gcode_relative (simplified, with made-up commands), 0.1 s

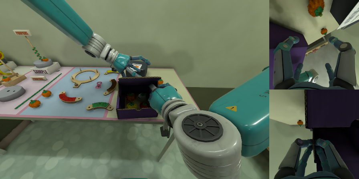R 407 -76 885, 94 9 -34, 19 70 69, 3, tips 0 -9 122, 6 0 122, 0 7 122, -8 0 122. L 523 -25 884, -2 -83 -55, 98 10 -19, 103, tips 0 58 123, 58 0 123, 0 -58 123, -58 0 123. Base. Head 0 40. Camera 161 0 1096, 76 0 -64, 0 -100 0

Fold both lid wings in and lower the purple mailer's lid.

T1 G91 G1 X0.0 Y0.0 Z0.0 A0.0 B0.0 C0.0 S0.0
T2 G91 G1 X-1.3 Y-1.4 Z-2.0 A0.0 B0.0 C0.0 S103.3
